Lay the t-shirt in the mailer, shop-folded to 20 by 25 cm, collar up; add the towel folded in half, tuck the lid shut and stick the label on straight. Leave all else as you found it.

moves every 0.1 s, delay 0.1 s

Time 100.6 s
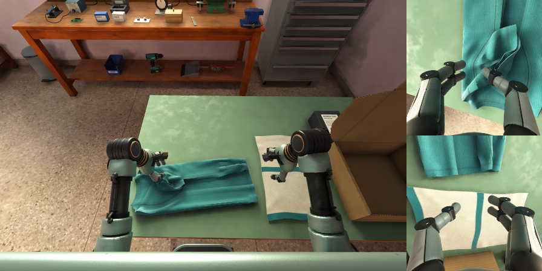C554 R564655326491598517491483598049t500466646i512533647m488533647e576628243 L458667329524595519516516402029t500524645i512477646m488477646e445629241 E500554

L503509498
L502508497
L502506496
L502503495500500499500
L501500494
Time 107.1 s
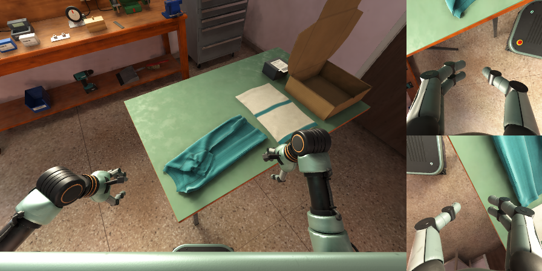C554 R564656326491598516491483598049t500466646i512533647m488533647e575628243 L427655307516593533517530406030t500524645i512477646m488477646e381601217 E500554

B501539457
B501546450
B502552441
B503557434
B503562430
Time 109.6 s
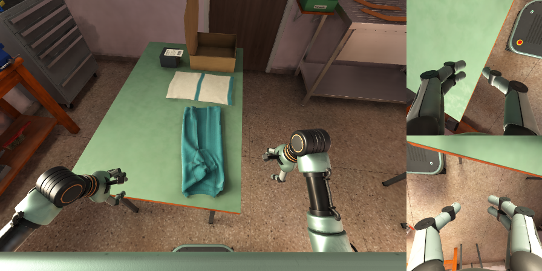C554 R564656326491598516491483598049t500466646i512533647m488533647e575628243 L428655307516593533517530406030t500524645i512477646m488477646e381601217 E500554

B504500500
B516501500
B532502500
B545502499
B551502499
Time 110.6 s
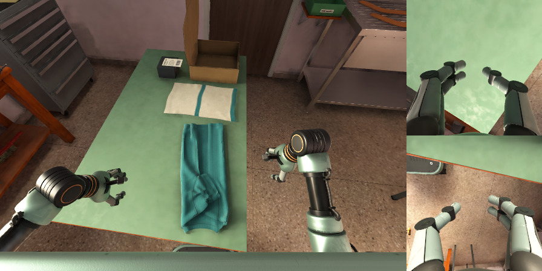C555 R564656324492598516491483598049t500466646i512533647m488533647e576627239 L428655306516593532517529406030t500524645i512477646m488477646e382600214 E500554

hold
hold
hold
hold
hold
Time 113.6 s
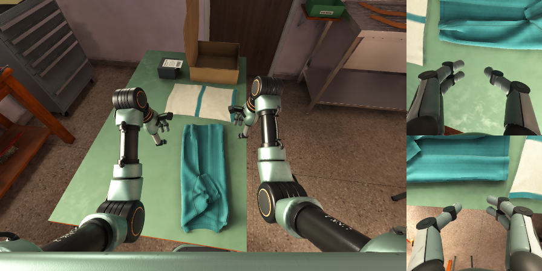C554 R536645364482598510498490599045t500469646i512530647m488530647e548614283 L462645357522596517508515401036t500527645i512474646m488474646e449620274 E500554

R487494517499501501500i500499500 L515494522498502499500
R487494517499501501500 L516494522i500499500
R487495516500501502500t500501500 L515494522499501500500
R487494516500501502500m500499500 L516494522499501500500t500501500m500499500
R488494516i500499500 L515494521499501500500
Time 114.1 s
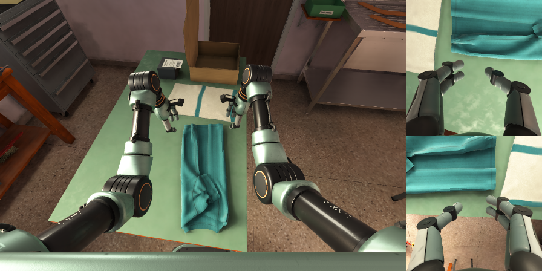C554 R528643374480598509500491600043t500469646i512529647m488529647e546606291 L471643370523597512505512401037t500528645i512473646m488473646e454611286 E500554

R488494517500501502500 L515494522499502499500
R487494516499501502500 L515494522498502499500
R487494516t500501500m500499500 L516494522i500499500m500499500
R487494517500500501500 L516494522499501500500
R488494516500501502500 L515494520499501500500
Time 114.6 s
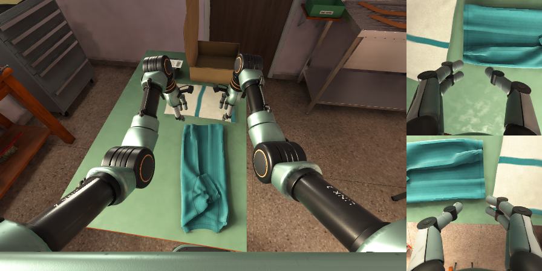C554 R521640384478597507502493600042t500470646i512529647m488529647e544595300 L479640382524597508502508400039t500529645i512473646m488473646e456597299 E500554

R493496508 L508495511
L502497502500500499500
R500498498
hold
hold
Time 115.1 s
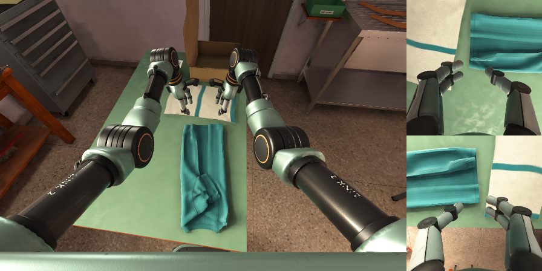C554 R518639388476597507503493600041t500471646i512529647m488528647e544588305 L483639388524597506501506400039t500529645i512472646m488472647e456587305 E500554

hold
hold
R501498497
hold
hold
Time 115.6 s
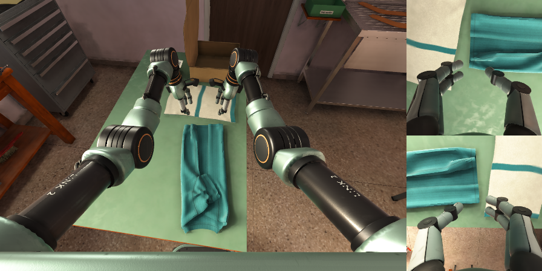C554 R518639388476597507503493600041t500471646i512529647m488528647e544588305 L483639388524597506501506400039t500529645i512472646m488472647e456587305 E500554

hold
hold
R500503498e501500503 L500503498e500501502
R500510498e501507503 L500509498e500508502
R500517498e501514502 L500517498e499514502
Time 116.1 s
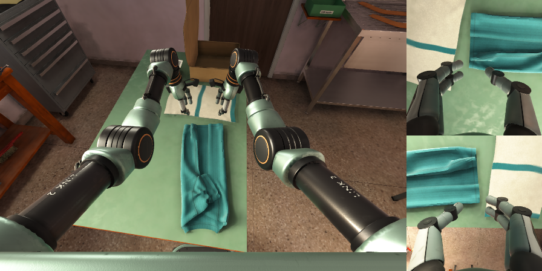C554 R518639388476597507503493600041t500471646i512529647m488528647e544587305 L483639388524597507501506400039t500529645i512472646m488472647e456587305 E500554

R500522499e501516502 L500522499e499517502
R500525498e501518502 L499525498e499518502
R500521498e501516502 L499522498e499517502
R500516498e501515502 L500517498e500515502
R500516498e501515503 L500516498e500515502
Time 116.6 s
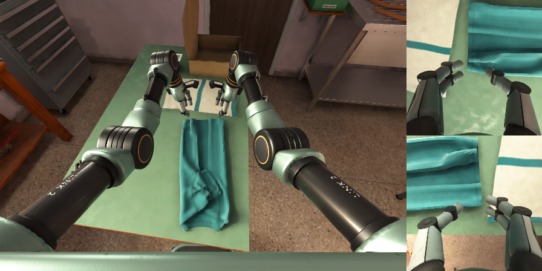C554 R518641388476597507503493600041t500471646i512529647m488528647e544588304 L483641388524597506501506400039t500529645i512472646m488472647e456588305 E500554

R500517498e501515503 L500517498e500516502
R500517499e501515503 L500517499e500516502
R500518499e501516503 L500518499e500516502
R500519498e501517502 L500519498e500517502
R500517498e501517502 L500517498e500517502
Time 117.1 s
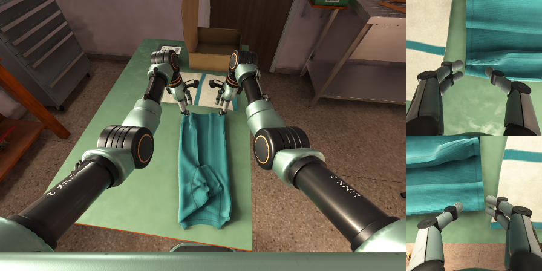C554 R518641388476597507503493600041t500471646i512529647m488528647e544587305 L483641388524597507501506400039t500529645i512472646m488472647e456586305 E500554

R500511498e500516503 L500511498e500516502
R500505498e500508503 Le500508502
hold
hold
hold
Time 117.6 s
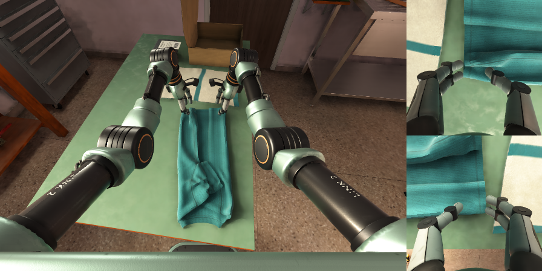C554 R518639388476597507503493600041t500471646i512529647m488528647e544588305 L483639388524597507501506400039t500529645i512472646m488472647e456587305 E500554

hold
R500503498 L499504499
R499507498 L499508498
R499509497 L499509497
R499509497 L499509497
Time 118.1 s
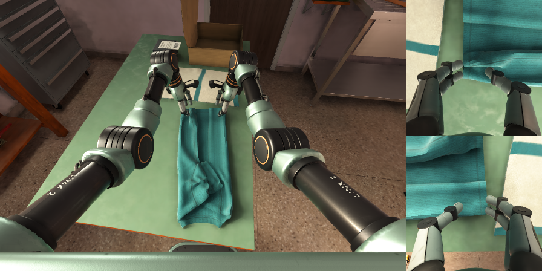C554 R518642388476597507503493600041t500471646i512529647m488528647e544588304 L483641388524597506501506400039t500529645i512472646m488472647e456588305 E500554

R499509498 L500508497
R499508497 L500508497
R500505498 L500506498
R500503498 L500504498
R500502498 L500502498
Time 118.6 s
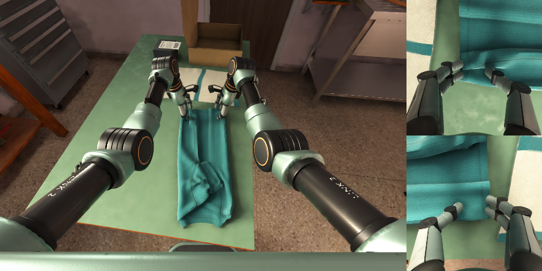C554 R517646388476597507503493600041t500471646i512529647m488528647e544589304 L483646388524597507501506400039t500529645i512472646m488472647e456589305 E500554

R500503498 L500502498
R500503499 L500502499
R500503499 L500503499
R500503498 Lt500501500
hold
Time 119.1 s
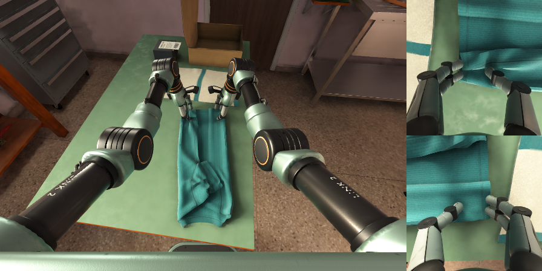C554 R517647388476597508503493600040t500471645i512529647m488528647e544589305 L483647388524597507501507400039t500529645i512472646m488472646e456588305 E500554

Lt500501501
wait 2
R500503498t500503499i500498499m500497499 L500502497t500497500i500503500m500502500
R500503497t500511497i500492498m500492498 Lt500489497i500509498m500509498
Rt500521493i500484496m500484496 L500502497t500479493i500517496m500516496
R500502497t500529488i500477493m500477493 L500502497t500472488i500523493m500523493
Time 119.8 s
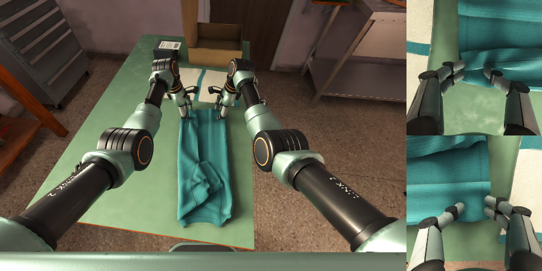C554 R517647388476597508503493600036t500473645i512527646m488526646e544589305 L483647388524597507501506400035t500526645i512475646m488474646e456589305 E500554

R500502496t500524489i500479493m500479493 L500501497t500478491m500519494
Rt500514495i500487496m500486496 L500499496t500490497i500510497m500511498
R500499496t500505500i500494499m500492499 Lt500498501i500505500m500504501
Rt500500502i500498501m500496500 L500500496t500500502i500503500m500502501
R501501496t500498503i500500502m500497501 Lt500502502i500501501m500500501
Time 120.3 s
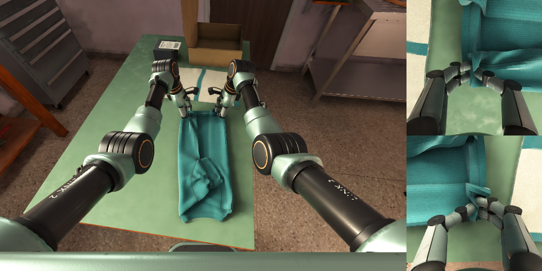C554 R517647387476597508503493600000t500494639i512510642m488511643e543591303 L483647387524597507501507400003t500508640i512488644m488488643e456590304 E500554

R501501496t500497503i500501502m500499501 L500500497t500505503i500497501m500497501
R500501496t500497502i500502501 L500500496t500508503i500495502m500495502
R500501496i500501501 Lt500506503i500496502
Rt500499502m500499501 L500500497t500500501i500501501m500500501
R500502496t500501500i500499500m500498500 L500501497t500491497i500508498m500506499
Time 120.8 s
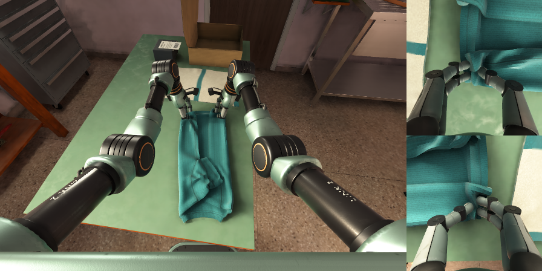C554 R517647386476597508503493600005t500490642i512512645m488512645e543592302 L483647386524597507501507400014t500516644i512484646m488485645e456592303 E500554

Rt500506498i500494498m500493498 L500501497t500482492i500515494m500514495
R500502496t500513494i500489496m500488496 L500501497t500475486i500521490m500520491
R500502496t500516492i500487494m500485494 L500501497t500479488m500518492
R500501496t500518490i500486494m500483493 L500500496t500479488i500519491
R501501496t500520488i500484493m500481492 Lt500478487m500518492
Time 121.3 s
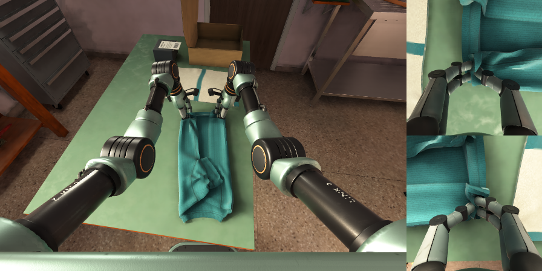C554 R517647385476597508503492600000t500493642i512508644m488510644e543593301 L483647385524597507501507400001t500508642i512490645m488491644e456593302 E500554

R501502496t500521487i500483492m500481491 L500500497i500520491
R500502496t500522487m500480491 L500500497
R500502496i500483492 L500500497
hold
hold
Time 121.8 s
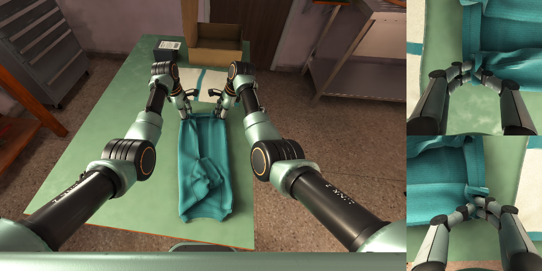C554 R517647384476597508503492600000t500494642i512507644m488509645e543595301 L483647384524597507501507400000t500508642i512490645m488491644e457594301 E500554

Rt500522486i500482491m500480490 Lm500518491
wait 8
R500497496500500501500 L500496497
R500493494500500502500 L500492495501500499500
R500490493501500502500 L500489494502500498500
R501489493502500502500 L499488493502500497500
R500489492501501503500 L499489492501500497500
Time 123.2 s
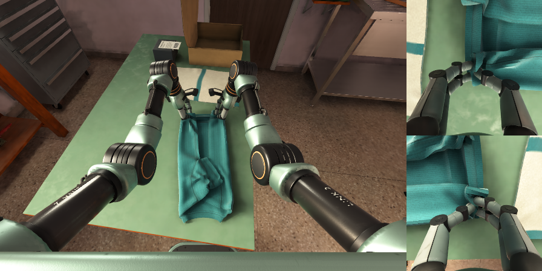C554 R517645382474596509503492600000t500494642i512506644m488508644e543597298 L483645382526596508502508400000t500508642i512490645m488491644e457597299 E500554

R501489492501501503500 L499490492501499497500
R501490491502500503500 L500490491502499497500i500520490
R500491489502500503500 L500490490502500497500
R500491487502501503500 L500490488502500497500
R500491486502501504500 L499491486502499497500
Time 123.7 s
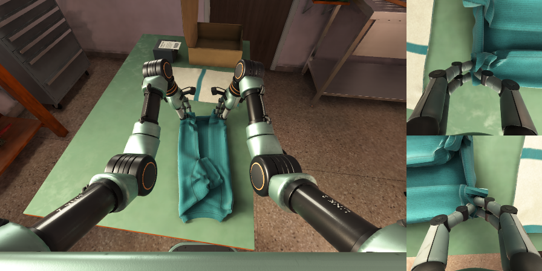C554 R517640378469594512505489599000t500494642i512506644m488508644e543603294 L483640378531594511503511401000t500508642i512490645m488491644e457602294 E500554

R501491484502501504500 L499491484502499496500
R501492484502501504500 L499492483502499495500
R500492482502500504500 L499492482502499495500
R500493482502500504500 L499493482502500496500
R500495488501501503500 L500495489501500498500
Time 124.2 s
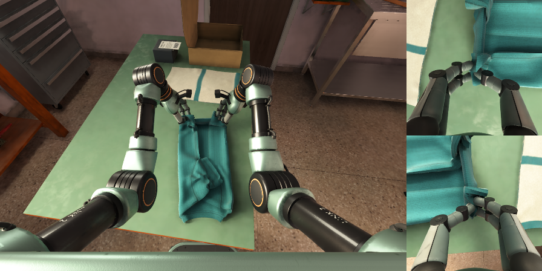C554 R517636371463592516507485599000t500494642i512506644m488508644e543610286 L482636371537591516506515401000t500508642i512490645m488491644e456610286 E500554

R501498496 L500498496
hold
R500500500 L500500500
hold
hold
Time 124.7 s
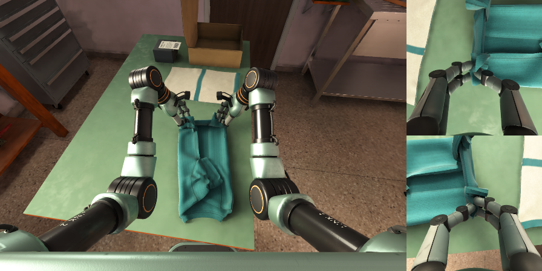C554 R518635368460590518509484598000t500494642i512506644m488508644e543612283 L482634368540590517506516401000t500507642i512490645m488491644e456612284 E500554

hold
R499499499
L500499499
hold
hold
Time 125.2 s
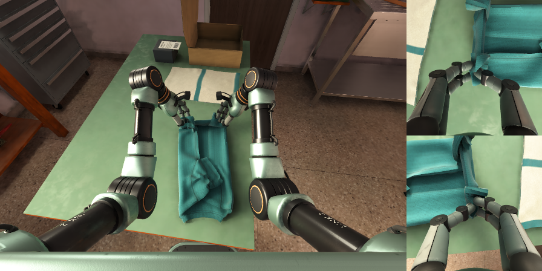C554 R517635368460590518509484598000t500494642i512506644m488508644e543612283 L482634368540590517506516401000t500507642i512490645m488491644e456612284 E500554

R500496499 L500497499
R500490499e501490502 L500490499e499491501
R500482499e501481502 L500481499e499482501
R500476499e501477502 L500476499e499478501
R500475499e501478503 L500476498e499478502
R500477499e501479502 L500477499e499479502
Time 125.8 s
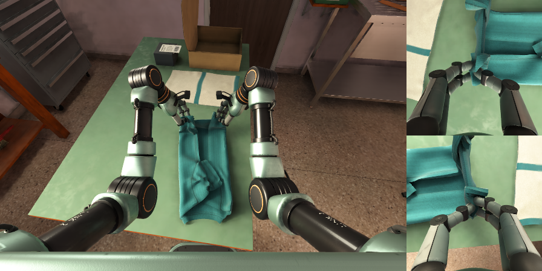C554 R517634368460590518509484598000t500494642i512506644m488508644e543612284 L482633368540590517506516401000t500507642i512490645m488491644e456612284 E500554

R500484499e501481500 L500483500e499481500
R500492499e501488500 L500492499e499488499
hold
hold
hold
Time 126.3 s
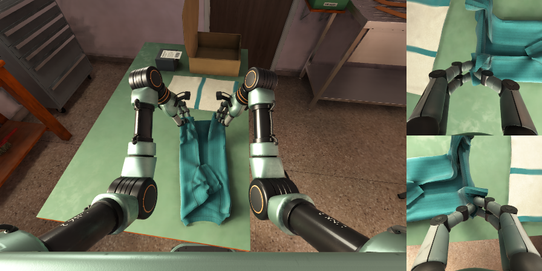C554 R517634368460590518509484598000t500494642i512506644m488508644e543612284 L482634368540590517506516401000t500507642i512490645m488491644e456612284 E500554

hold
hold
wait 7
B496500500
B485500500
B471500500
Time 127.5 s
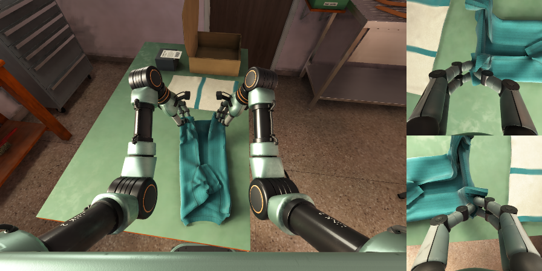C554 R517634368460590518509484598000t500494642i512506644m488508644e543612283 L482634367540590517506515401000t500507642i512490645m488491644e456612284 E500554

B459500500
B449500500
B441500500
B438500500
B439500500
